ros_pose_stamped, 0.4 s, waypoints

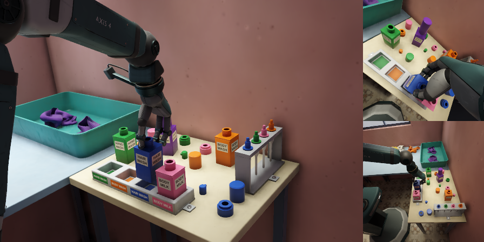R 523 153 935, -39 6 -92, 92 4 -39, 37, tips 15 20 124, 24 72 125, 6 73 126. Base. Camera 7 -395 1269, 71 61 -35, 63 -78 -7
pose: {position: {x: 0.5234, y: 0.1527, z: 0.9349}, orientation: {x: -0.684, y: -0.701, z: 0.119, w: 0.163}}
gripper: {position: 0.0369}
thumb: {thumb_x: 0.0153, thumb_y: 0.0204, thumb_z: 0.1242}
index: {index_x: 0.0236, index_y: 0.0718, index_z: 0.1255}
middle: {middle_x: 0.0065, middle_y: 0.0728, middle_z: 0.1258}
base: {forward: 0.0000, left: 0.0000, turn_left: 0.000}

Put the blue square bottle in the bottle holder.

pose: {position: {x: 0.5219, y: 0.1527, z: 0.9228}, orientation: {x: -0.697, y: -0.684, z: 0.121, w: 0.177}}
gripper: {position: 0.0231}
thumb: {thumb_x: 0.0167, thumb_y: 0.0380, thumb_z: 0.1208}
index: {index_x: 0.0226, index_y: 0.0625, index_z: 0.1234}
middle: {middle_x: 0.0061, middle_y: 0.0614, middle_z: 0.1222}
base: {forward: -0.0003, left: 0.0000, turn_left: 0.000}
